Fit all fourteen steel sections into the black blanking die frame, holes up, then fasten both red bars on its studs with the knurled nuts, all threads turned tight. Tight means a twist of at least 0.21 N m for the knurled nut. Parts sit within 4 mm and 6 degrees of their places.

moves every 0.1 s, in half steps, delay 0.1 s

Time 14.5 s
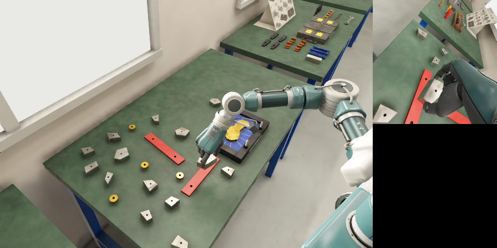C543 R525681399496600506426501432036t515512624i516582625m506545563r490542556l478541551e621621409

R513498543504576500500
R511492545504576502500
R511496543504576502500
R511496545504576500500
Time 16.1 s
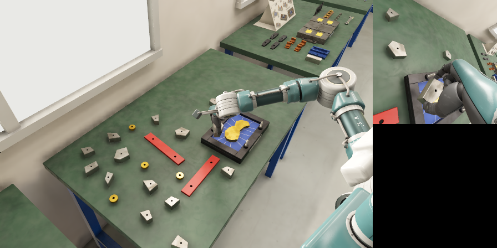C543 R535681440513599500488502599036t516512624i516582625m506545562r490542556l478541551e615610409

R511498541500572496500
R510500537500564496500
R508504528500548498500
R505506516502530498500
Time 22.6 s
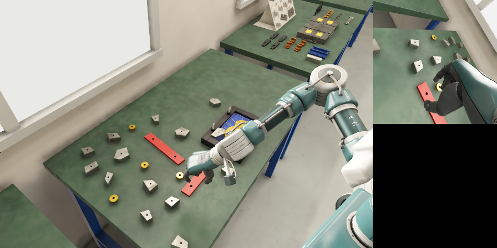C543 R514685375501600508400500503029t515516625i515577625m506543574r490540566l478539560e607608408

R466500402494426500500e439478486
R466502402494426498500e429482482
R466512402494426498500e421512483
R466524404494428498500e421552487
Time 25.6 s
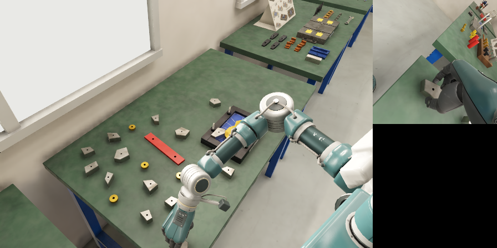C543 R501704334500600499451499413018t515524625i515571625m506543574r490540566l478539560e573628400

Rt500506500i500501500
Rt500505499i500494499m500500499
Rt501511496i502486497m500500497r500500497l501500497
Rt501515495i502482496
Rt501516495m500500497r500500497
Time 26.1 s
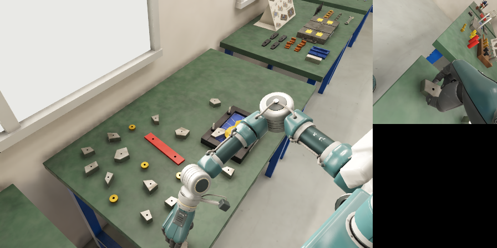C543 R501704334500600499451499413013t515528624i515569625m507543572r490540565l479539558e573628400

Rm500500497r500500497l501500497
Rt501517495i502483495m500500497r500500497
Rm500500497r500500497l500500498
R500498498t502518495i503482495m500500497r500500497l500500498
R500490500m500500497l500500498
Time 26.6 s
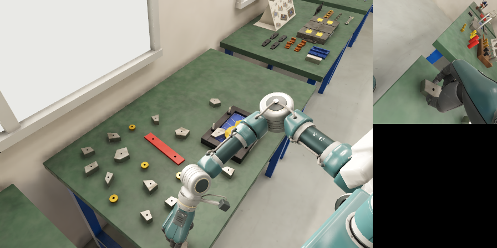C543 R501704334500600499451499413013t515528624i515568625m507543568r490540560l479539555e573628400

R502480502500504500500t502519494m500500497r500501498l500501498
R509460513500514500500t502520494i503480494m500500497
R518442529500526500500t502521493i503479493m500501498r499501498l500501499
R529426550500540500500r499501499l500501499e562420522
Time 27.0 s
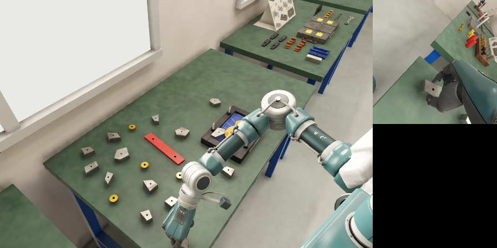C543 R502701335500600499448499415013t515528624i516568625m507544564r491541558l479540552e575625401

R540422564500552500500m500501499
R545430573500560500500t502521493r500502499l500501499
R549446577500564498500
R549464579500566498500
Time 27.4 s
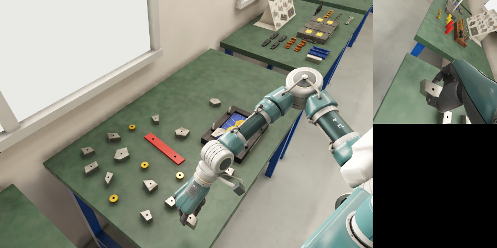C543 R509686348499600499422499438013t515528624i516568625m507545563r490542557l478541551e591607405

R547480579498566498500
R547492579498566498500
R549498579498566498500
R549498577500566500500e582522503
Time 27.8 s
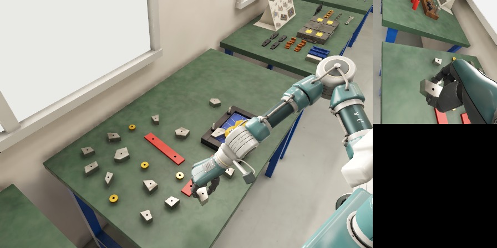C543 R520681365500600498402499480013t515528624i516568625m507545563r490543556l478542551e610601406

R549498577500566500500e574518497
R547498579500566498500
R547498579500566498500
R549498579500566500500
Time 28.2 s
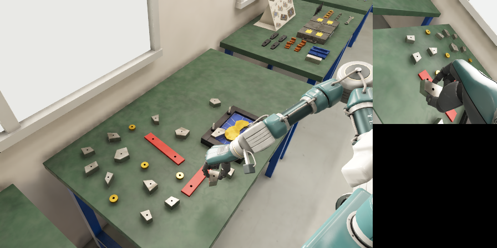C543 R530681382498600497404499527013t515528624i516568625m507545563r490543556l478542551e626605406

R549500579500566500500
R549500579500566500500e538510492
R547498579500566500500e528504492
R549496577500566500500e522504493
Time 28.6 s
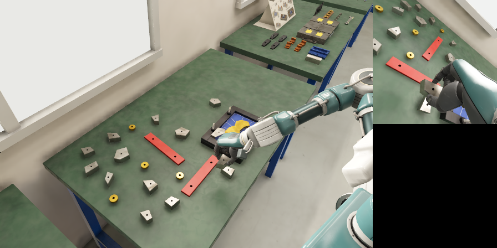C543 R540681399496600497426499568013t515528624i516568625m507545563r490543556l478542551e636609405

R549498577500566500500e516504495
R549498579500566500500
R549498579500564500500
R549498579500564500500t503521493i502479493
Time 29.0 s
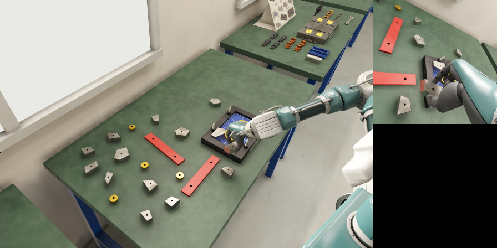C543 R550681416494600499465499594013t515528624i516568625m507545563r490543556l478542551e641610404

R549498577500566500500
R547496577500566500500e488496503
R547498577502564500500
R543506571502560500500
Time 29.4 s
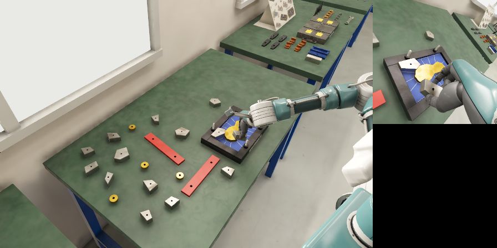C543 R560681433493600500511500599013t516528624i515568625m507545563r490543556l478542551e641611404

R540518562502554500500
R529528546502540500500
R520534531502526500500
R509528513500514500500
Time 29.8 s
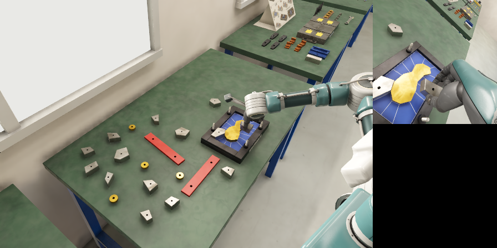C543 R568685447494600503547500588013t516528624i515568625m507545563r490543556l478542551e637613405

R502516502e486504505
R500504496
hold
hold
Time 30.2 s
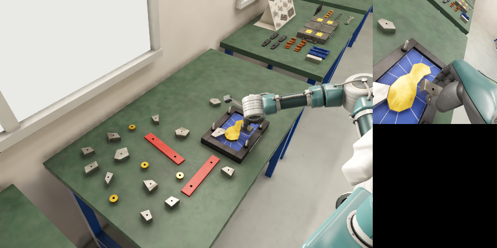C543 R569690449494600504553500585013t516528624i515568625m507545563r490543556l478542551e635614406

R500498498
hold
R500506500502498498500
R500516502502494498500
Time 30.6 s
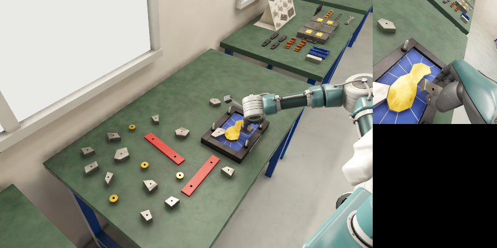C543 R570690449494600504553500585013t516528624i515568625m507545563r490543556l478542551e635614406

R500524502t501521493
R500524500
R500516496
R500508494
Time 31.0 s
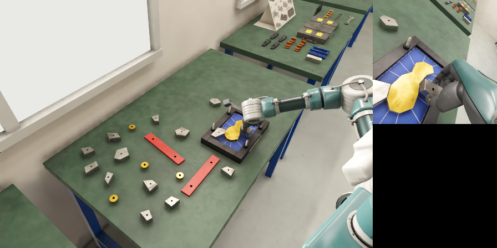C543 R570695450495600504551499586013t516528624i515568625m507545563r490543556l478542551e634616407

R502500494502500500500
R504498494
R504500496
R502502496
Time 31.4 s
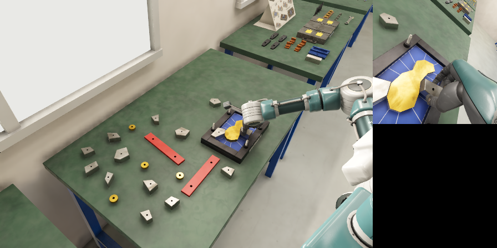C543 R570696449495600505550499586013t516528624i515568625m507545563r490543556l478542551e634617407

R500506498
R498508496
R498508496
R498508496t500516495i503483495
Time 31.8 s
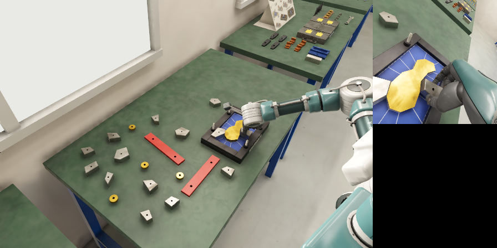C543 R570698449495600505551499586013t516528624i515568625m507545563r490543556l478542551e634617407

R500504496t500505499i501494499
Rt500499500i500501500
Rt500499500
Rt500499500i500501500
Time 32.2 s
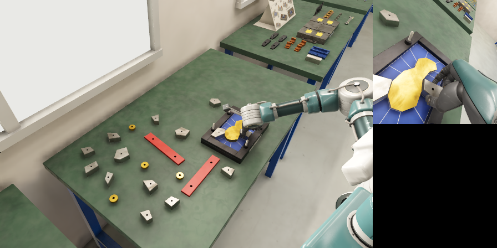C543 R570699449495600505551499586015t516527624i515569626m507545563r490543556l478542551e633618407

Rt500498500i500502500
Rt500494500i500505500m500500502r500499501l500499501
Rt499494500m500499506r500498504
Ri500501500m500498507l500499504
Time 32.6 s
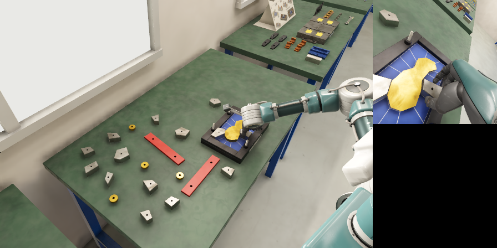C543 R570699449495600505551499586022t516522625i515574626m507545564r490542557l478541551e634618407

Rm500499507r500499507
Rm500500505l501499506
Rm500501504r500500504
Rr500500502l501499504
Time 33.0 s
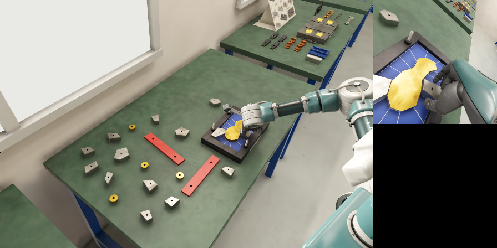C543 R570699449495600505551499586024t516520625i515574626m507543572r490540564l478539557e634618407

hold
Rr500500501
hold
R500488496
R498472496t499498500i500502500e504486498
R489454491500492500500t499495500i500505500e508476496
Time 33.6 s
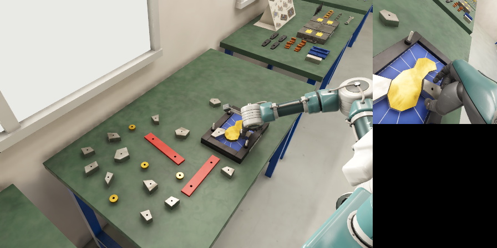C543 R570699449495600505551499586024t516520625i515574626m507544574r490540566l479539560e634618407

R477446483500482500500t500495500
R456456471500464498500t500497500
R435472458498446498500
R418488447498432498500e486492503
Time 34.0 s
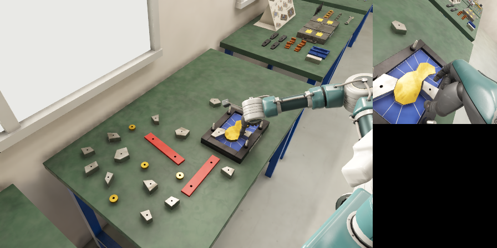C543 R565689446494600504539498592031t515515625i515578626m507544574r490540566l479539560e635613406

R410496442500426498500e480488503
R408500438500424498500
R408500438500422498500
R406498438500422500500
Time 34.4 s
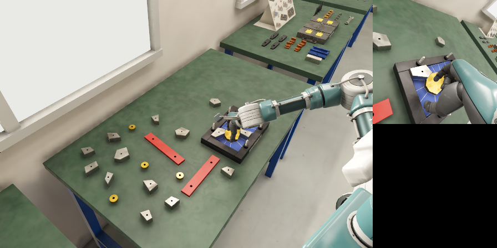C543 R547688435495600501489499599031t515515625i515579626m507544574r490540566l479539560e631611407

R406500440500422500500e466496506
R406500440500424500500e454488505
R406498440500424500500
R408500438500422500500
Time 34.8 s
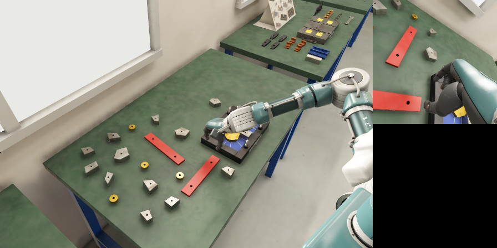C543 R528688423497600499438499578031t515515625i515579626m507544574r490540566l479539560e623610408

R408498438502422500500
R410500442502426500500e424486497
R412500443500428500500e424494495
R412498443500430500500e430530498
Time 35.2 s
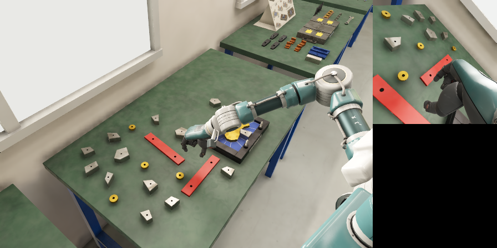C543 R510688410499600499406500534031t515515625i515579626m507544574r490540566l479539560e609608408

R412498443500428502500e432568500
R412502441502426502500e426584495
R410506440502424502500e409584484
R412514437502426502500e394576469
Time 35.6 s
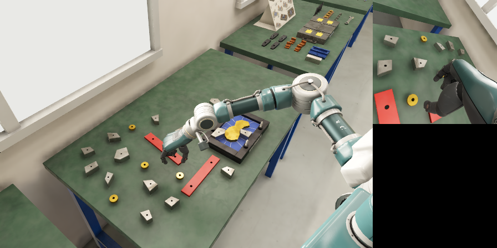C543 R492688399500600499401500484031t515515625i515579626m507544574r490540566l479539560e594618407

R418528443500430502500e391572455
R439532454500446502500
R460528468500464502500
R481514485502480502500
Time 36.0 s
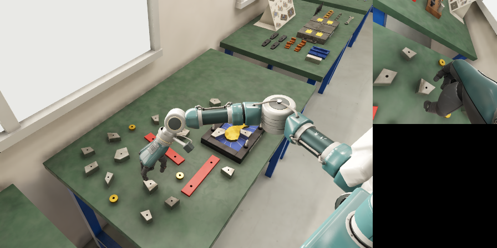C543 R475693388500600499420499440031t515515625i515579626m507544574r490540566l479539560e573632399

hold
R500500498
hold
hold
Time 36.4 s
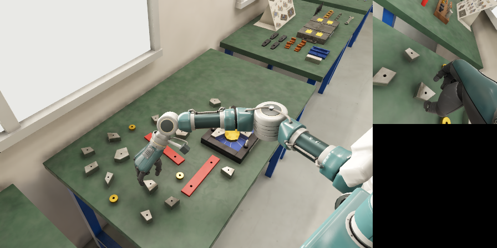C543 R472695387499600500425499434031t515515625i515579626m507544574r490540566l479539560e569634396

R502506498
R502514498
R502526498
R500536498
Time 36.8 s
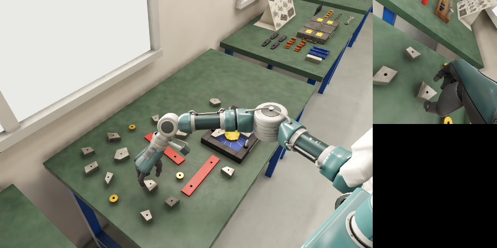C543 R473697387499600500425499434031t515515625i515579626m507544574r490540566l479539560e569635396

R500536498
R500528496
R502514496
hold
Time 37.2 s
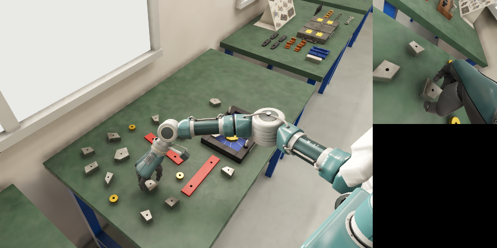C543 R473704387499600500425499434031t515515625i515579626m507544574r490540566l479539560e568639395

hold
R500500498t500502500i500499500
Rt500506500i500495500
hold
Rt500505500i500495500
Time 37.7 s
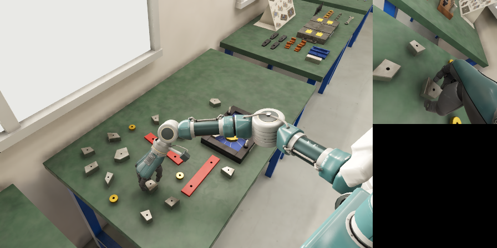C543 R473704387499600500425499434026t515518625i515576626m507544574r490540566l479539560e568640395

Rt500504500i500494500
Rt500504500i500494500
Rt500504500i500499500
Rt500502500
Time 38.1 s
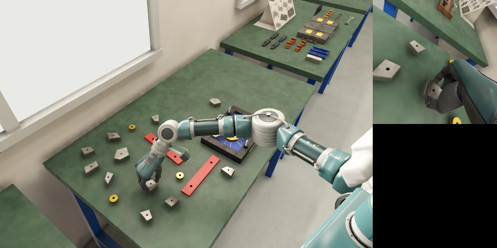C543 R473704387499600500425499434019t515523625i515571626m507544574r490540566l479539560e568640395

Rt500506498i501491498r500500499l500500499
Rt501514497i502482496m500500497r500500497l500500498
Rt502521494i503476493l501500497
Rm500500497r500500497
Rt502522493i503478493m500500497r500500497l501501497
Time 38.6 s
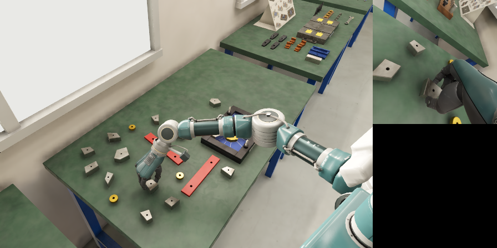C543 R473704387499600500425499434017t515524624i515569625m507544571r490540563l479539557e568640395

Rm500500497r500500497
Rt502522494m500500497r500500497l500500498
Rm500500497r500500497l500500498
R502490498502502500500
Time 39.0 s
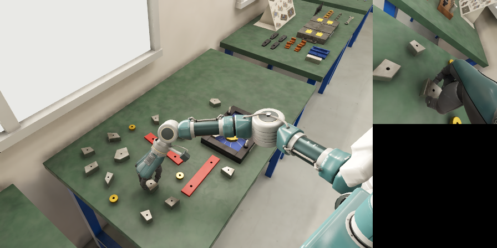C543 R473704387499600500425499434017t515524624i514569625m507544568r490540560l479539554e568640395

R506480502502506500500m500500497r500501498l500501498
R517460513500514500500e523470521
R532442526500526500500e544452533
R551434543502540498500m500501498r499501499l500501499e569438542
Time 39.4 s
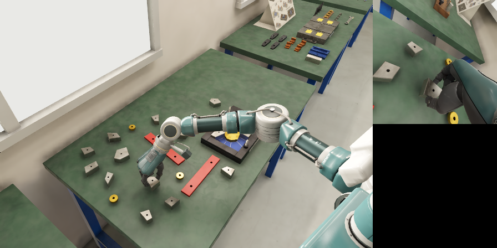C543 R475699389499600500421499439017t515525624i514569625m507544564r490541558l479540552e571637397

R568440554502552498500e587434543
R576458563500558498500
R578478565500560498500r500501499e586442525
R578492565500562498500e575444515
